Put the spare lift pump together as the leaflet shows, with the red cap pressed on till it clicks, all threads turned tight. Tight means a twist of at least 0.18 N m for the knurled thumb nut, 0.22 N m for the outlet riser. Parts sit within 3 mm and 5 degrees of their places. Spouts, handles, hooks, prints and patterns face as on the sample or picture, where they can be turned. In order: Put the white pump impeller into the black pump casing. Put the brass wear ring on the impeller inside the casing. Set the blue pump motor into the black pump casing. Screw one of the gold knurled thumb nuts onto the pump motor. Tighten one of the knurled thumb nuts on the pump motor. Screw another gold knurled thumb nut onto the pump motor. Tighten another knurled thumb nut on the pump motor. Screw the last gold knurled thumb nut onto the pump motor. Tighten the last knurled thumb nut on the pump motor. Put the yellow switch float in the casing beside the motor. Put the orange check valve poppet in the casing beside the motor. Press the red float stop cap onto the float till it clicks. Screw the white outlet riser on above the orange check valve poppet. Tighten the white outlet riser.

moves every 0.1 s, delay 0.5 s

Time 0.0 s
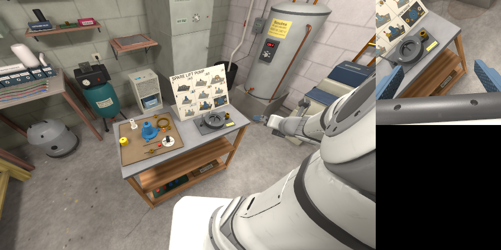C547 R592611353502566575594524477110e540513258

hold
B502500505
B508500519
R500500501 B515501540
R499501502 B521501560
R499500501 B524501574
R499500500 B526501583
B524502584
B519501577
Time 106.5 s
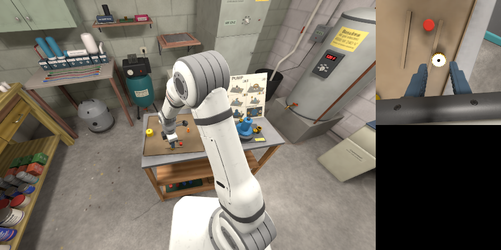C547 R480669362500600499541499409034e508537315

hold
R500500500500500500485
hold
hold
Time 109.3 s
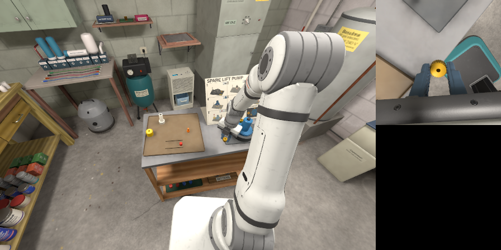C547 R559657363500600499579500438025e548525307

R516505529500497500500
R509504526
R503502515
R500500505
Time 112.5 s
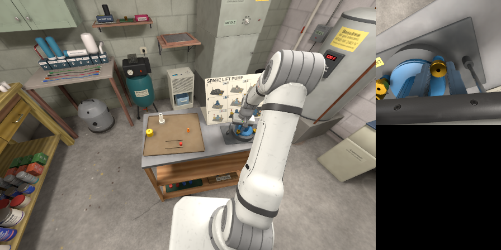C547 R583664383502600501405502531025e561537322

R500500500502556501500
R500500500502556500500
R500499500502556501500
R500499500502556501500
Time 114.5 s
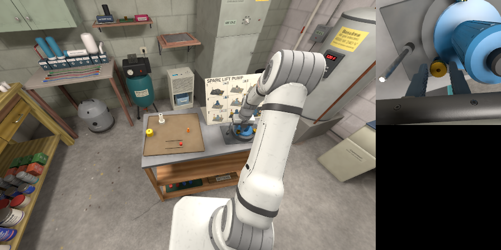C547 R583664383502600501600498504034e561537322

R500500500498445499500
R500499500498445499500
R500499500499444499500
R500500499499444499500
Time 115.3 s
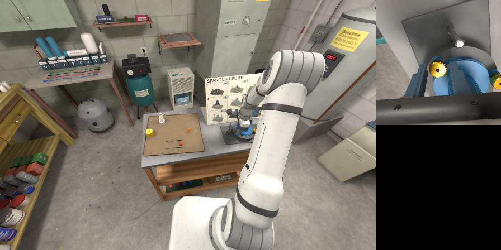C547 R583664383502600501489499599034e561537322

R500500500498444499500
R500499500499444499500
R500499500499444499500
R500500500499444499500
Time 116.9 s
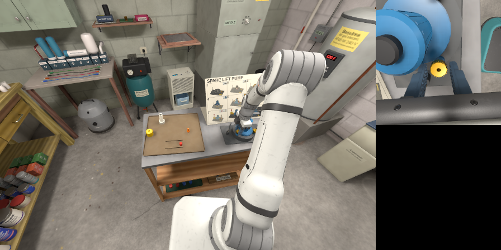C547 R583664383502600501530501404034e562537322

R500500500501518500500
R500499500501543501500
R500499500501554501500
R500499500502556501500
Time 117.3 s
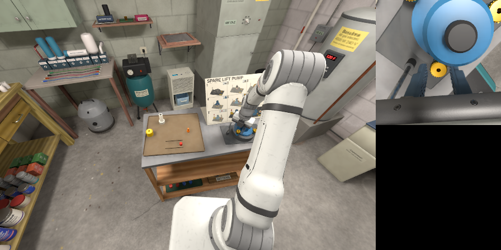C547 R583664383502600501582499443034e562537322

R500499500502556501500
R500499500502556501500
R500499500502556501500
R500499500502556501500
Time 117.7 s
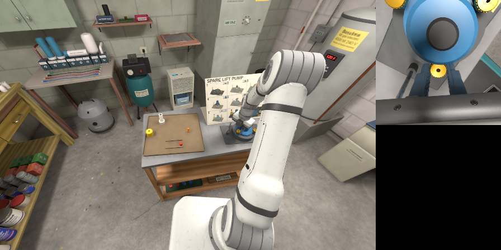C547 R583664383502600501558499419025e561537322

R500499500501556501500
R500499500501556501500
R500499501502556501500
R500499501502556501500
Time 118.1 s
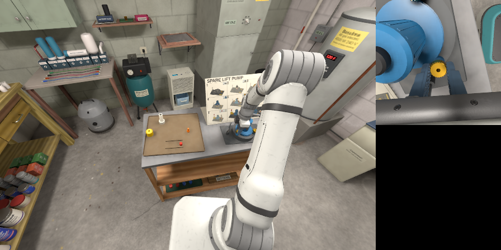C547 R583664383502600501479501402025e561537322

R500499501502556501500
R500499501502556501500
R500499501502556501500
R500499501501555501500
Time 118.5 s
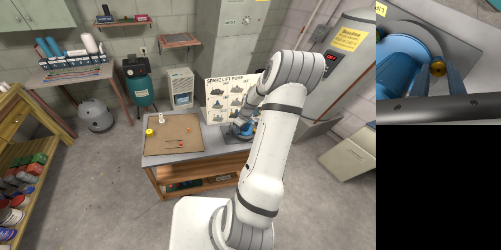C547 R583664382502600500413502450025e561537322

R500499501501555501500
R500499501502556501500
R500499501503556501500
R500499500502556501500
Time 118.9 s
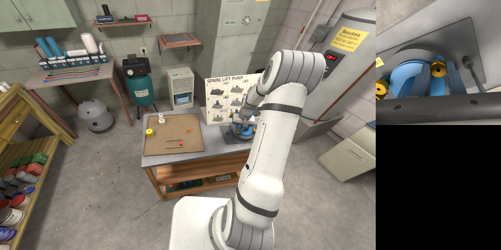C547 R583664383502600501409502540025e561537322

R500499500502556501500
R500499500502556501500
R500499500502556501500
R500499500502556501500
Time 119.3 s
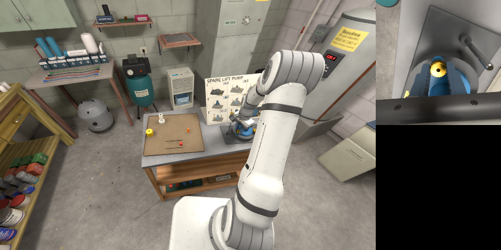C547 R583664383502600500458501591025e561538322

R500499500502556501500
R500499500502556501500
R500499500501556501500
R500499500501552501510
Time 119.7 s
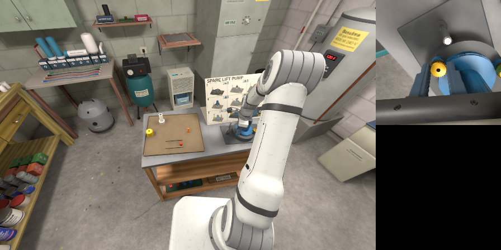C547 R583664383502600501549499587025e561537322

R500499500501535500509
R500499500500516500500
R500500500500505500500
hold
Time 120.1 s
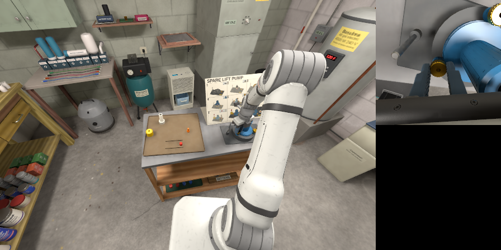C547 R583664383502600501597498523025e562537322

hold
hold
hold
hold
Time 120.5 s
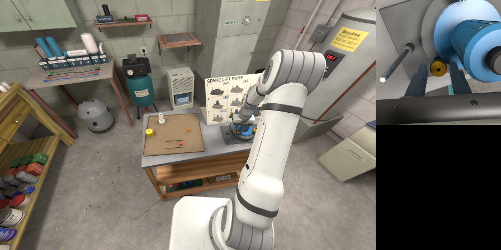C547 R583664383502600501599498489034e561537322

hold
R500500500499477500500
R500500500499454499500
R500500500499445499500
R500500499499444499500
R500500499499444499500
R500499500499444499500
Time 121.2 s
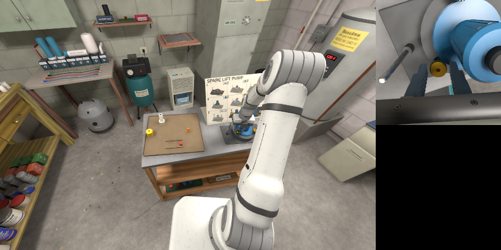C547 R583664383502600501600498502034e561537322

R500499500498444499500
R500500500498444499500
R500500500499444499500
R500500500499445499500
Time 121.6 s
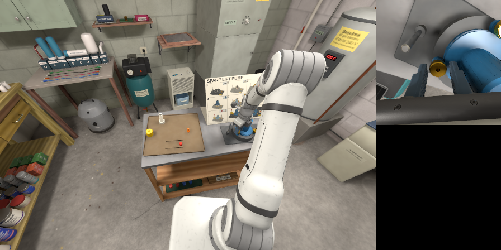C547 R583664383502600501573497568034e561537322

R500500500499445499500
R500500500498444499500
R500500500498444499500
R500499500499444499500
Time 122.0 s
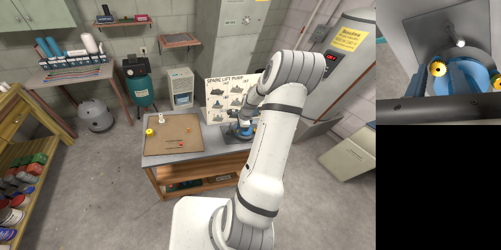C547 R583664383502600501488499599034e561537322

R500500500499444499500
R500500499499444499500
R500500500499444499500
R500499500499444499500
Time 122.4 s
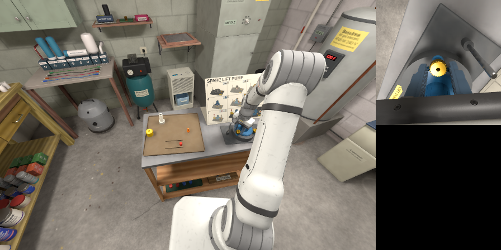C547 R583664383502600501419501559034e561537322

R500499500498444499500
R500500500498444499500
R500500500499444499500
R500500499499445499500
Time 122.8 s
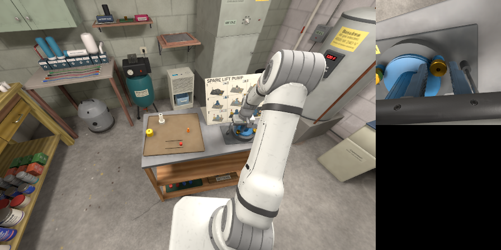C547 R583664383502600501402502479034e561537322

R500500499499445499500
R500500500499444499500
R500500500499444499500
R500499500499444499500
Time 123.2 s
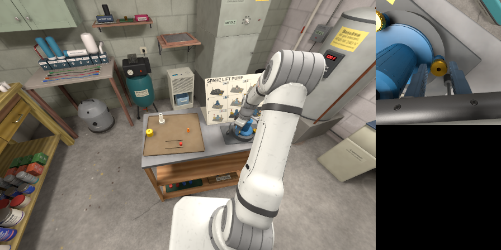C547 R583664383502600501441502419034e562537322

R500499500499444499500
R500500500499447499487
R500500500499465500500
R500500500500488500500
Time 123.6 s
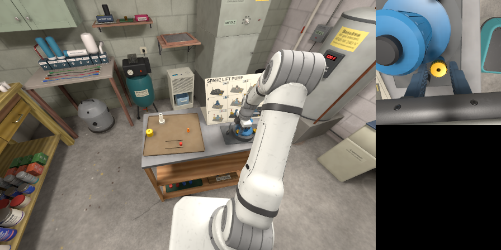C547 R583664383502600501529500404034e561537322

R500500500501518500500
R500500500501543501500
R500500500501554501500
R500500500501556501500
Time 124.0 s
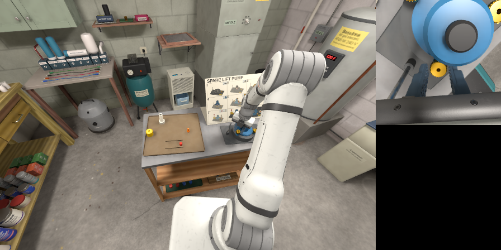C547 R583664383502600501583499444027e561537322

R500499500502556501500
R500499500502556501500
R500500500502556501500
R500500500501556501500
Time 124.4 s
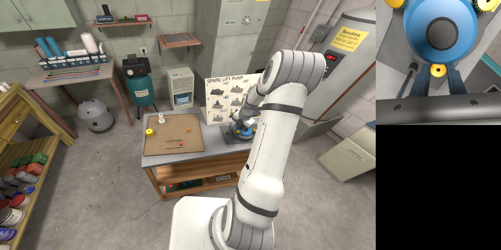C547 R583664383502600501558499418025e561537322

R500500500501556501500
R500499500501555501500
R500499500502556501500
R500499500502556501500
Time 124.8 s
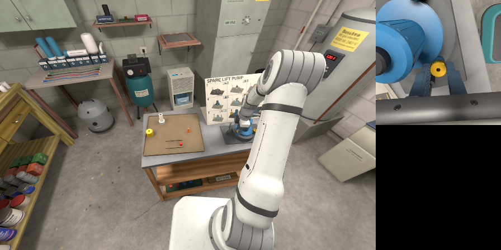C547 R583664383502600501468501405025e562537322

R500499500501556501500
R500499500501556501500
R500499500501556501500
R500499500501556501500
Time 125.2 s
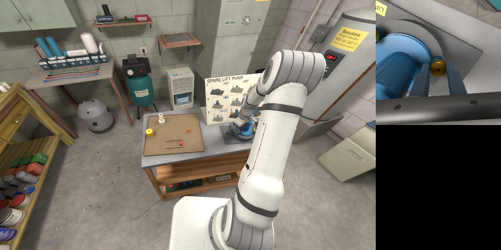C547 R583664383502600501409502459025e562537322

R500499500501556501500
R500499500502556501500
R500499500502556501500
R500499500502556501500
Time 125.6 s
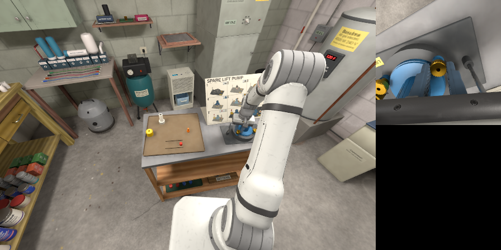C547 R583664383502600501408502540025e561537322

R501499500502556501500
R501499500502556501500
R501500500502556501500
R501499500501555500500
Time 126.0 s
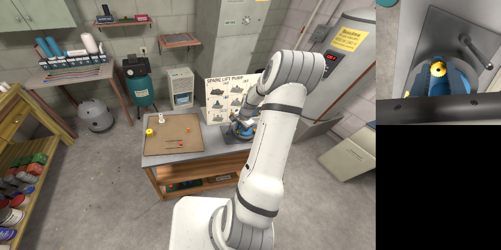C547 R583664383502600501459500591025e561537322

R501499500501555500500
R501499500502556500500
R500499500502556501500
R500499500501553501510
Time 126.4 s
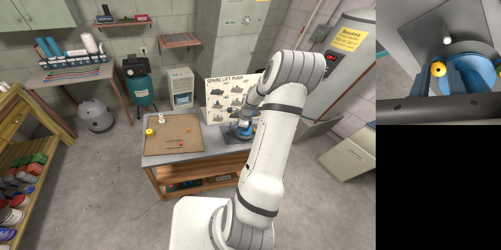C547 R583664383501600501549499587025e562537322

R500499500501535500509
R500499500501516500500
R500500500500505500500
hold
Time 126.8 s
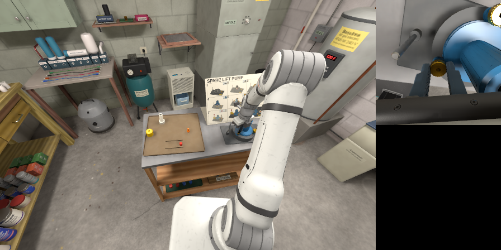C547 R583664383502600501597498523025e562537322

hold
hold
hold
hold
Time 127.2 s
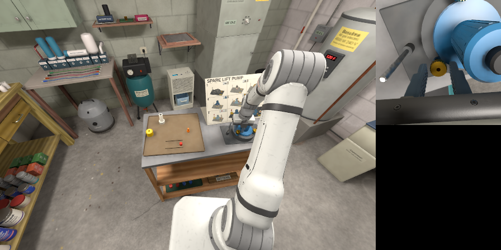C547 R583663383502600501599498489034e561537322

hold
hold
R500500499
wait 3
R500500500500477500500
R500500500499454499500
R500500500499445499500
R500500500499444499500
R500500499498444499500
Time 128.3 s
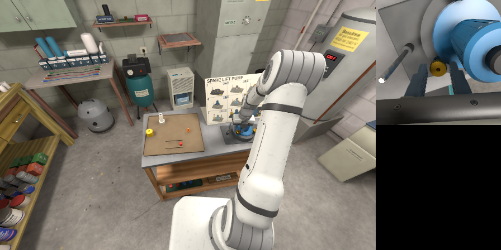C547 R583664383502600501599498490034e561537322

R500499499498444499500
R500500500499444499500
R500500500499445499500
R500500500499445499500
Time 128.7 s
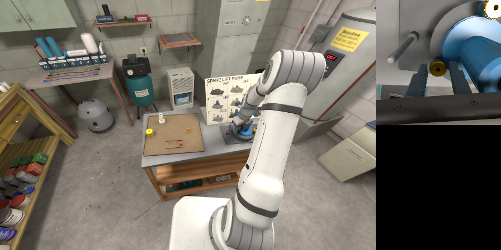C547 R583664383502600501591497542034e561537322

R500499500499444499500
R500499500498444499500
R500500500498444499500
R500500500499444499500
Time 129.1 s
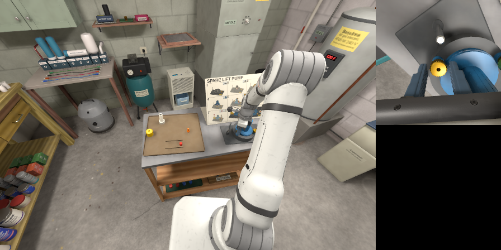C547 R583664383502600501520498598034e561537322

R500500500499448499483
R500500500499465500500
R500500500499487500500
R500500500500517500500
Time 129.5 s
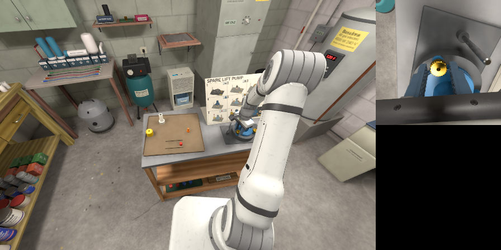C547 R583664383502600501441501581034e561537322

R500500500501542500500
R500500500501552501500
R500500500502554501500
R500500500502555501500
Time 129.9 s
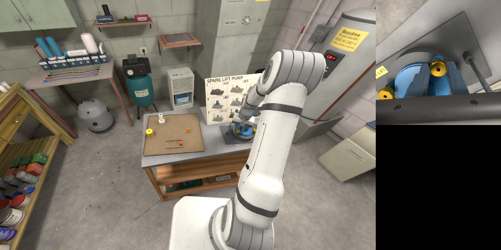C547 R583664383502600501405501531025e562537322

R500500500501556501500
R500500500501556501500
R500500500501556501500
R500500500502555501500
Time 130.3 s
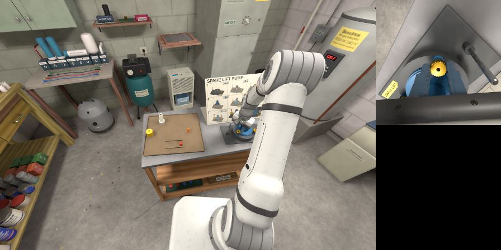C547 R583664383502600501438501578025e561537322

R500500500502556501500
R500500500501556501500
R500500500501556501500
R500500500501556500500
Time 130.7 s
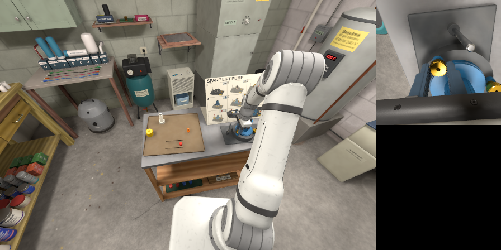C547 R583664383502600500514499599025e561537322

R500499500501551500500
R500499500501533500500
R500500500501514500500
hold
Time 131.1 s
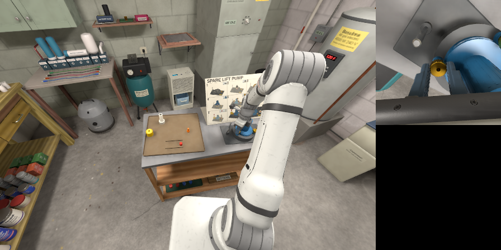C547 R583664383502600501581498558025e562537322

hold
R500500500500507500500
R500500500500513500500
R500500499500510500500
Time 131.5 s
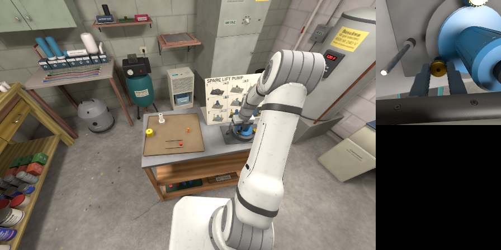C547 R583664383502600501600498504025e561537322

hold
hold
R500500500500502500510
hold
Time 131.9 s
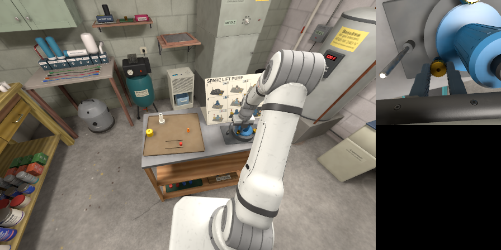C547 R583664383502600501600498496025e561537322

hold
hold
R500497499
R500489497
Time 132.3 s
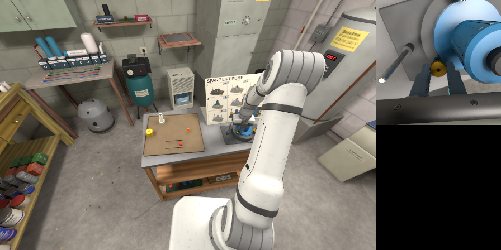C547 R583664383502600501600498490024e561537322

R498480493500499500500
R489480480502497500500
R477485468504495500500
R464490471506492500500
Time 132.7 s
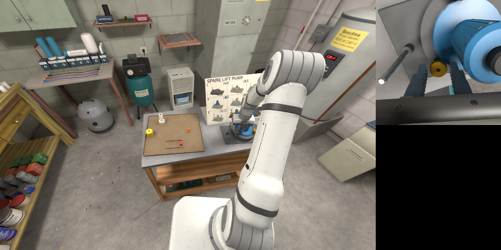C547 R583664383502600501599498489034e561537322

R454493481508490500530
R449497490509489501500
R448498496509488501500
R448500500509487502500
